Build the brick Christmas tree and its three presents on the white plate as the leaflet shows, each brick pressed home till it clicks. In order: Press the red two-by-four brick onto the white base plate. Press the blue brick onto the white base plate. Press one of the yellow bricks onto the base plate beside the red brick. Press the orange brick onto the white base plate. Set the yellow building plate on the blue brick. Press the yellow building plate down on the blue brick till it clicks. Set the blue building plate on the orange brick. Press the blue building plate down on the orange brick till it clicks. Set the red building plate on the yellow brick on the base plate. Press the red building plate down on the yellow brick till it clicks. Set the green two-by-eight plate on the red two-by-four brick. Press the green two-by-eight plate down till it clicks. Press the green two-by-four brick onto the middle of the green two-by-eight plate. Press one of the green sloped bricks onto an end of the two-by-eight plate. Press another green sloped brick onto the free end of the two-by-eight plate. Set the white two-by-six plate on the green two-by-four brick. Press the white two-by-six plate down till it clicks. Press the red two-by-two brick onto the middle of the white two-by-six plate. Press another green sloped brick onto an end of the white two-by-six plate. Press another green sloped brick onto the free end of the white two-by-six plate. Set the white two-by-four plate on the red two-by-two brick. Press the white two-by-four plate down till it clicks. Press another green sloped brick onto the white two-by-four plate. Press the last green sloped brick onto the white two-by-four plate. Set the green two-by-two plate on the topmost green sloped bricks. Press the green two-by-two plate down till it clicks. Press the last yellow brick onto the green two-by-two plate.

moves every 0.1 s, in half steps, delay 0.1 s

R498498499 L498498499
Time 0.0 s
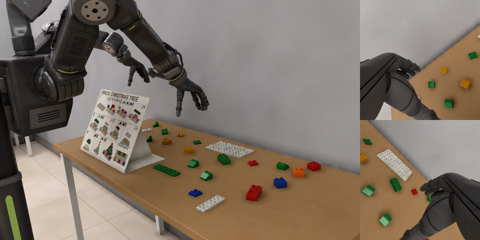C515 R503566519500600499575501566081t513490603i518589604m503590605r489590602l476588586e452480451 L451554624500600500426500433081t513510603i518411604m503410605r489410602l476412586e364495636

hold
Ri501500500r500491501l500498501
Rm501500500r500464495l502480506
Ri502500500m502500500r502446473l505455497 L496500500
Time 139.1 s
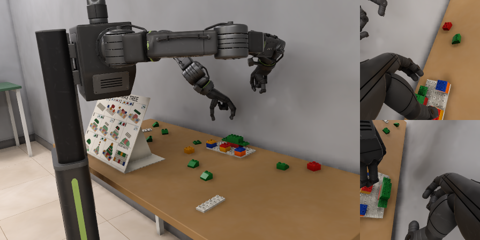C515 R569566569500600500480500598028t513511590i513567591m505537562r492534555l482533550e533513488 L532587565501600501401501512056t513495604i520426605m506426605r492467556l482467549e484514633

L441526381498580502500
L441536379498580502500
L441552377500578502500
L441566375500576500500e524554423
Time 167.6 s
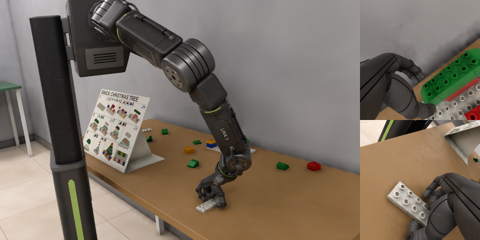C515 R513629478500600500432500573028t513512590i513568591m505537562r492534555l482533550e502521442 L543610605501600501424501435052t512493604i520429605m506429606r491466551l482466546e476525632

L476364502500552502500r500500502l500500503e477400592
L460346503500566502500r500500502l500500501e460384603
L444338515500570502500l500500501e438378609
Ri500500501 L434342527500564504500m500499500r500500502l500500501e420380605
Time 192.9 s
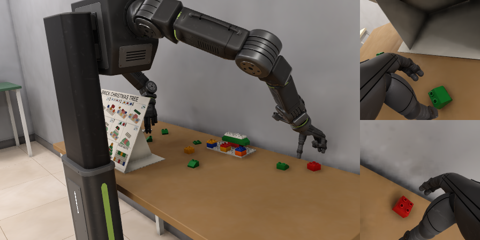C515 R603611522500600500592500539076t513496604i520583605m506587605r492534555l482533550e547519466 L454613643500600500494500600056t512495604i520426605m506426606r491466556l482467550e411512656

R530510525500502500500t500506500i500494500m500488500
R529522520t500504500i500498500m500499500
Rt500511500i500494500m500497500r500500499l500500499
Rt500503500i500498500m500499500r499500500l501500500
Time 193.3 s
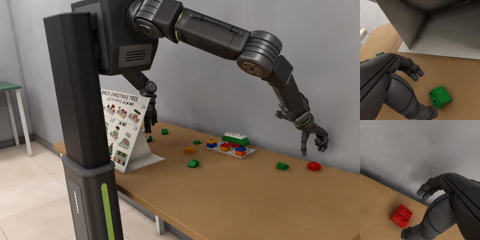C515 R607612526499600500593501538058t513505604i520575605m506578605r492534555l482533550e549521471 L454613643500600500494500600056t512495604i520426605m506426606r491466556l482467550e411512656

Rt500509500i500495500m500493500r500500499l500500499
Rt500496500i500501500m500497500r500500501l500500501
hold
R498502499t500501500i500497500m500498500
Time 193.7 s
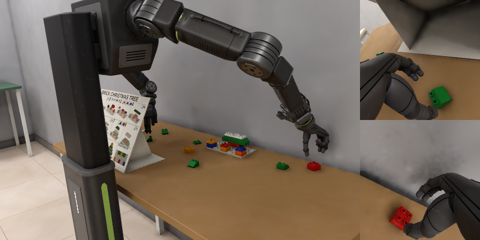C515 R607612526500600500593500538053t512508604i520572605m505573605r492534555l482533550e549522472 L454613643500600500494500600056t512495604i520426605m506426606r491466556l482467550e411512656

R498520499t500505500i500494500m500495500
R500538500t500505500
R500550500t500504500i500495500m500495500
R499552497501502498500t500504500i500495500m500495500
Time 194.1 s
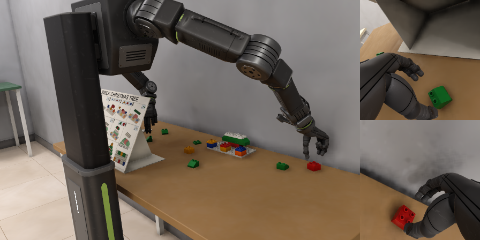C515 R608617526500600500593500538043t513512605i520566605m505568605r492534556l482533551e548525474 L454613643500600500494500600056t512495604i520426605m506426606r491466556l482467550e411512656

R498544499t500504500i500495500m500495500
R496534499t500504500i500495500m500495500
R498520499t500504500i500495500m500495500
Rt500504500i500496500m500495500
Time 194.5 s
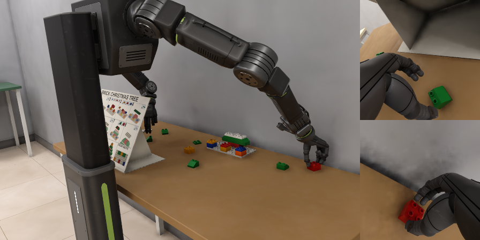C515 R607623526500600500593500537032t513516605i520560605m505562605r492534556l482533551e547529477 L454613643500600500494500600056t512495604i520426605m506426606r491466556l482467550e411512656

Rt500504500i500496500m500495500
Rt500499500i500501500m500495500
Rt500504499i500498499m500498499l500500499
Rt501514497i499494499m500495498r500500498l500500498
Rt502525493i499489497m499491496l501500498
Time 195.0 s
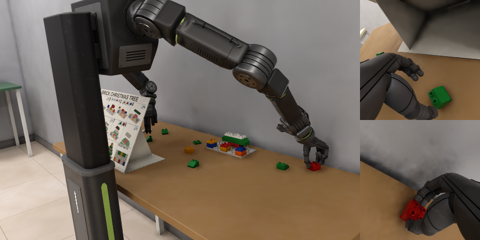C515 R608624526500600500593500537028t513518604i520558605m505558605r492534555l482533550e547530478 L454613643500600500494500600056t512495604i520426605m506426606r491466556l482467550e411512656

Rt502526492i499488497m499489496r500500497l501500498
Rt502525492i499487497m499488496l501500498
Rr500500498
R499496497r500500498l500500498
R499490497i498487496r500500498l500500498
R499480497
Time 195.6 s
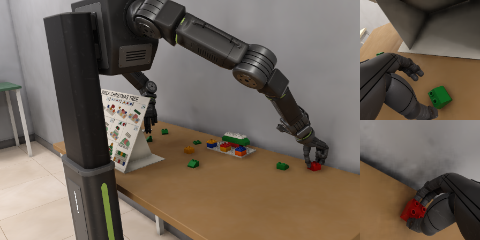C515 R608624526500600500593499537026t512519604i520558605m505558605r492534551l482533546e547529477 L454613643500600500494500600056t512495604i520426605m506426606r491466556l482467550e411512656

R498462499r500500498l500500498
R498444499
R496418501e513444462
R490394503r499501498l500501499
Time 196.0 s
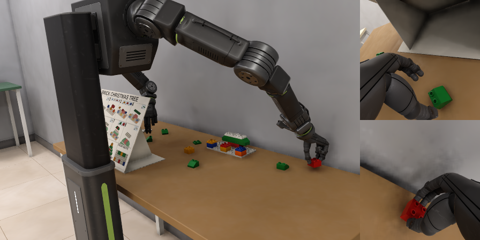C515 R608618526501600500593499537026t512519604i520558605m505558605r492534549l482533544e548525473 L454613643500600500494500600056t512495604i520426605m506426606r491466556l482467550e411512656

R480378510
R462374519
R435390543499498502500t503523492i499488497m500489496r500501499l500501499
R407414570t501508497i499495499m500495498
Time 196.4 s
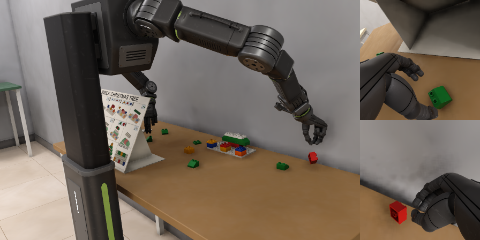C515 R605600528501600500593499537000t514540598i519547602m504547601r491535548l482534544e549514465 L454613643500600500494500600056t512495604i520426605m506426606r491466556l482467550e411512656

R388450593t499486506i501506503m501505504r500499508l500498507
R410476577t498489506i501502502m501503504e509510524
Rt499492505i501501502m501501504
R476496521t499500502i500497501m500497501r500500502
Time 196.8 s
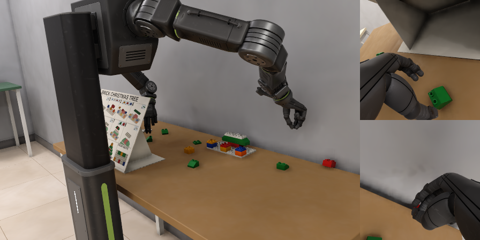C515 R590592540500600500593500538006t513531603i520550605m505549605r491534554l482532549e549515467 L454613643500600500494500600056t512495604i520426605m506426606r491466556l482467550e411512656

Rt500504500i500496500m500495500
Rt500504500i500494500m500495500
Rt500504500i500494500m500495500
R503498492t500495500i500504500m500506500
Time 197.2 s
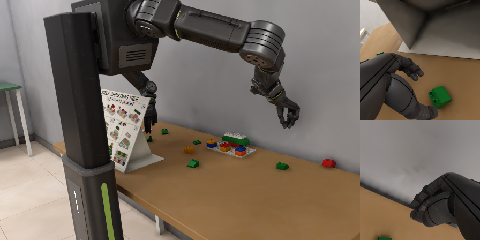C515 R589592542500600500593500538000t513534604i520546606m505544605r491534555l482532550e550515467 L454613643500600500494500600056t512495604i520426605m506426606r491466556l482467550e411512656

R513494475500502500500t500488500i500511499m500513500
R529488451500504500500t500483500i500517499m500517500
R553482425500508500500t500481500i500517500m500518500
R573486409500508500500t500481500i500519500m500518500
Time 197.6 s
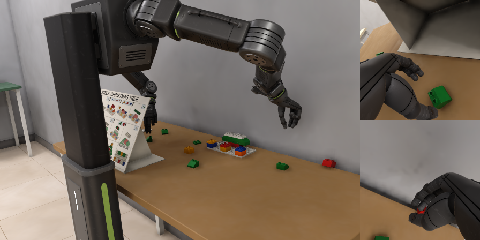C515 R591591538500600500593500537023t513522605i520557605m506557606r491534555l482532550e549513464 L454613643500600500494500600056t512495604i520426605m506426606r491466556l482467550e411512656

R589504406500504500500t500486500i500514500m500514500
R590530416500496500500
R571564440501488498500
R546588463501484498500
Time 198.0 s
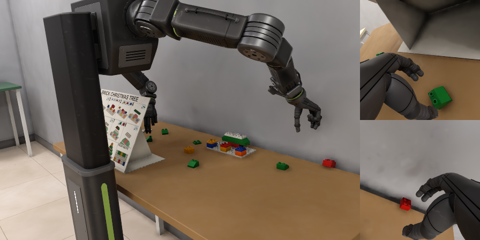C515 R604592524499600500593501536055t512506605i520573605m506573606r491534555l482532550e548511461 L454613643500600500494500600056t512495604i520426605m506426606r491466556l482467550e411512656

R524596481501486498500
R509584492501488498500e505540540
R501556496
hold
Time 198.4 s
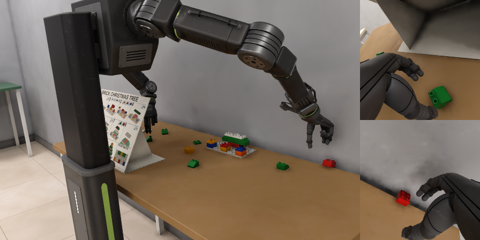C515 R609606521500600500591500542056t513505605i520573605m506574606r491534555l482532550e548517466 L454613643500600500494500600056t512495604i520426605m506426606r491466556l482467550e411512656

hold
hold
hold
hold
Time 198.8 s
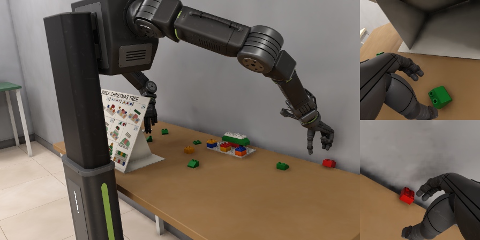C515 R609608521500600500590500543056t513505605i520573605m506574606r491534555l482532550e548518467 L454613643500600500494500600056t512495604i520426605m506426606r491466556l482467550e411512656

R494498498504512499500t500503500i500497500m500497500
R493496496509526499500t500507500i500496500l501501499
R492496493514536496500t500502500i500498500m500498500l501501500
R492496493518540496500t500507500i500496500m500496499l501500499
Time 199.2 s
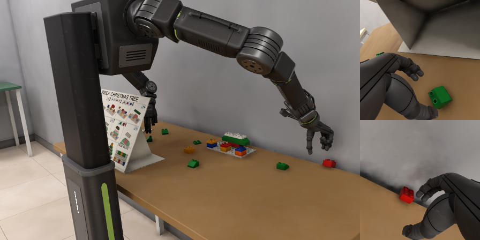C515 R608608520501600504594498534049t513509605i520570605m506571606r491534555l482533550e547519466 L454613643500600500494500600056t512495604i520426605m506426606r491466556l482467550e411512656

R492496493518540496500t500499500i500501500m500499500l500500501
R494496494518540496500i500501500
R494496494518540496500
R495498496518542496500
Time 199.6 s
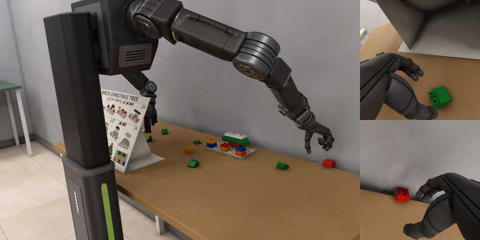C515 R608608520505599513599493513049t513509605i520571605m506570605r492534555l482533551e545522463 L454613643500600500494500600056t512495604i520426605m506426606r491466556l482467550e411512656

R497500497518542496500l500500499
R498500499518542496500
R498500499518540496500e496516507
R500502500518540496500
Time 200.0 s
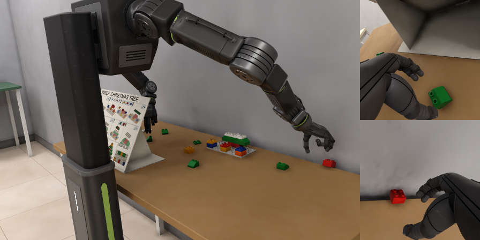C515 R608608520511597520599491490049t512508605i520571605m506570606r492534555l482533550e543525463 L454613643500600500494500600056t512495604i520426605m506426606r491466556l482467550e411512656

R502504501516540495500
R506504502516540495500
R507504504518542498500
R507506504518542496500
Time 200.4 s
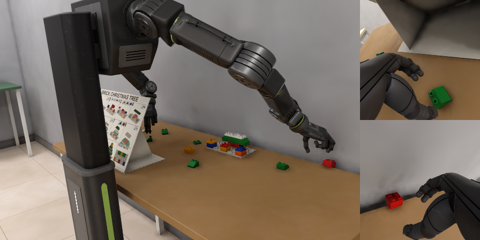C515 R609608520518595526594491468049t512508605i520571605m506570606r492534555l482533550e542528465 L454613643500600500494500600056t512495604i520426605m506426606r491466556l482467550e411512656

R508508507518542496500
R510508508516540495500
R512508508516540495500
R511510510516540497500
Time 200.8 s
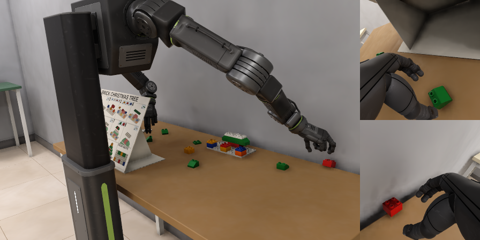C515 R611610522527592530585493447049t512508605i520571605m506570606r492534555l482533550e541533469 L454613643500600500494500600056t512495604i520426605m506426606r491466556l482467550e411512656

R514510509518542496500
R515512511518542496500
R516510514518542496500e500526549
R516510514516538497500e502522551
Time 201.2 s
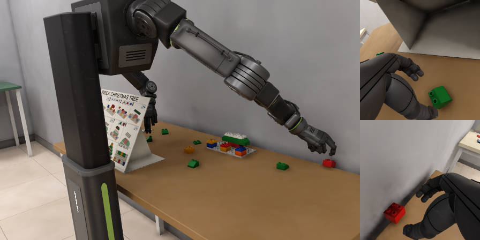C515 R614612523535588532570497429049t512508605i520571605m506570606r492534555l482533550e541537475 L454613643500600500494500600056t512495604i520426605m506426606r491466556l482467550e411512656

R511508510511528498500e504514539
hold
R502500501503508499500
hold
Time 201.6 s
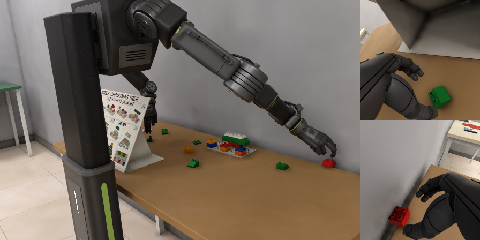C515 R615613525540586532561500421049t512508605i520571605m506570606r492534555l482533550e541539479 L454613643500600500494500600056t512495604i520426605m506426606r491466556l482467550e411512656

hold
hold
R498500499
R500504500
R504508501
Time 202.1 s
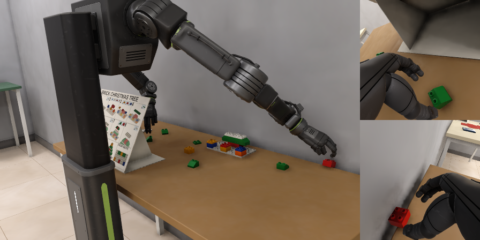C515 R615613525540586531561500421049t512508605i520571605m506570606r492534555l482533550e541539480 L454613643500600500494500600056t512495604i520426605m506426606r491466556l482467550e411512656

R506510502
R506510502
R506510502
R506512502
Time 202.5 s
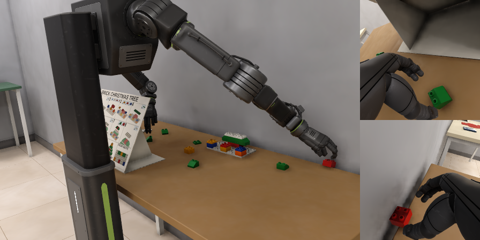C515 R616615525540586531561500421049t512508605i520571605m506570606r492534555l482533550e541540482 L454613643500600500494500600056t512495604i520426605m506426606r491466556l482467550e411512656

R506512502501500498500
R507512504
R508510503
R508510503
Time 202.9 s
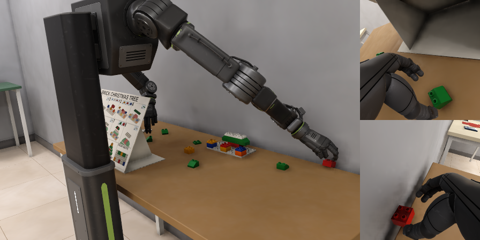C515 R618617526541586532561500421049t512508605i520571605m506570606r492534555l482533550e541541485 L454613643500600500494500600056t512495604i520426605m506426606r491466556l482467550e411512656

R506512502
R505512504
R505512504
R505512504
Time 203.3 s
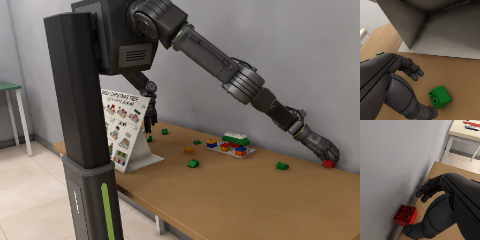C515 R619619526541586532561500421049t512508605i520571605m506570606r492534555l482533550e540542488 L454613643500600500494500600056t512495604i520426605m506426606r491466556l482467550e411512656

R505512504
R505512504
R505512504
R505512504
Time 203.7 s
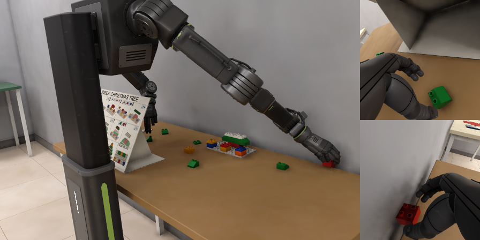C515 R620621527541586532561500421049t512508605i520571605m506570606r492534555l482533550e540543491 L454613643500600500494500600056t512495604i520426605m506426606r491466556l482467550e411512656

R505512504
R505512504
R505512504
R505510504
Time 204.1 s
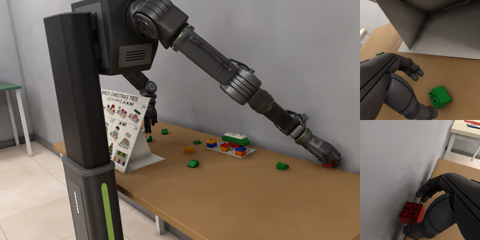C515 R621623528541586532561500421049t512508605i520571605m506570606r492534555l482533550e540544495 L454613643500600500494500600056t512495604i520426605m506426606r491466556l482467550e411512656

R503508503
hold
hold
hold
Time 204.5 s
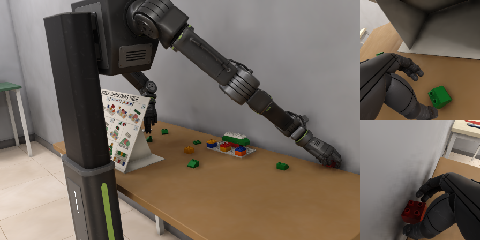C515 R622624528541586532561500421049t512508605i520571605m506570606r492534555l482533550e540544498 L454613643500600500494500600056t512495604i520426605m506426606r491466556l482467550e411512656

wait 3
R499498497
hold
hold
R497498497498498499500t500504500i500496500m500496500
Rt500505500i500495500m500495500
Ri500495500m500495500
Rt500504500i500495500m500494500
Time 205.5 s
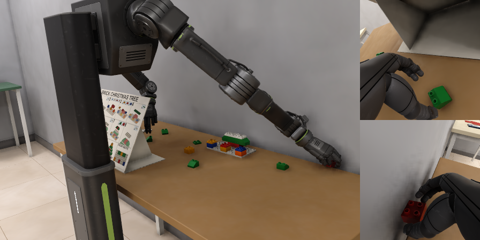C515 R622624528541586531561499421042t513512605i520567605m506566606r492534555l482533550e540544497 L454613643500600500494500600056t512495604i520426605m506426606r491466556l482467550e411512656

Rt500504500i500495500m500494500
Rt500504500i500495500m500494500
Rt500504500i500495500m500494500
Rt500504500i500495500m500494500
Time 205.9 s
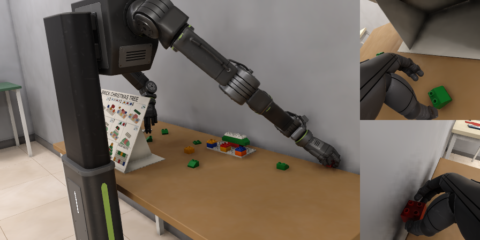C515 R622624528541586531561499421032t513516605i520561605m505560606r492534555l482533550e540544497 L454613643500600500494500600056t512495604i520426605m506426606r491466556l482467550e411512656

Rt500500499i500495500m500499500
Ri500495500m500500499
Rt500507499i500498500m500496499
Rt501518497i499495499m499491497r500500498l500500499
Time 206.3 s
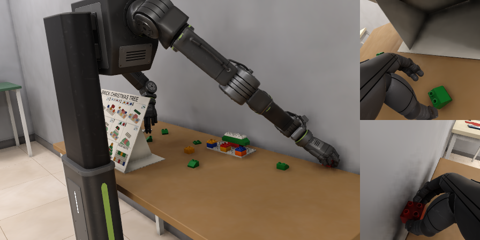C515 R622624528541586531561499421030t512515604i520557606m506558605r492534555l482533550e540544497 L454613643500600500494500600056t512495604i520426605m506426606r491466556l482467550e411512656

Rt503527493i498491497m499487496l501500498
Rt503527492i498489496m499487495r500500497
Rt502527492i499487496m500485494l501501498
Rr500500498l501500498
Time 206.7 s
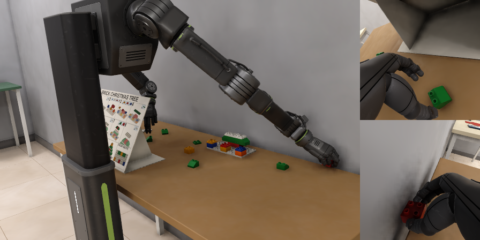C515 R621624528541586531561499421026t513518604i519557605m505557606r492534553l482533548e540544497 L454613643500600500494500600056t512495604i520426605m506426606r491466556l482467550e411512656

R499498497r500500498l500500498
R497494497r500500498l500500498
R495488496
R490484492503500497500r500500498l500500498
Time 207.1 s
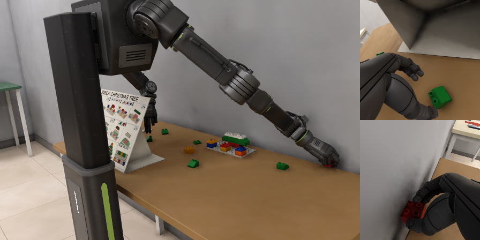C515 R621624528541586531561499421026t513518605i521557605m506557606r492534551l482533546e540544496 L454613643500600500494500600056t512495604i520426605m506426606r491466556l482467550e411512656

R482484485505500491500
R469488475509500486500
R457492466513500481500t503527491r500501498l500501499
R446500459514498477500e465514423
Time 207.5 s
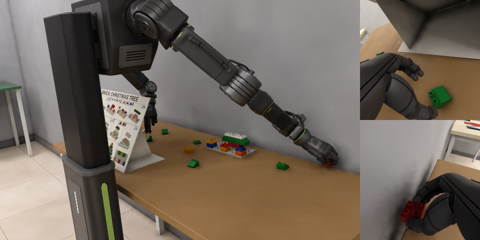C515 R619622526545583533561498421026t513518605i521557605m506557606r492534549l482533544e538544487 L454613643500600500494500600056t512495604i520426605m506426606r491466556l482467550e411512656

R443504457514498477500e457520428
R446510460513498481500e452524442
R455512466510498484500e453526457
R467514474e462524474
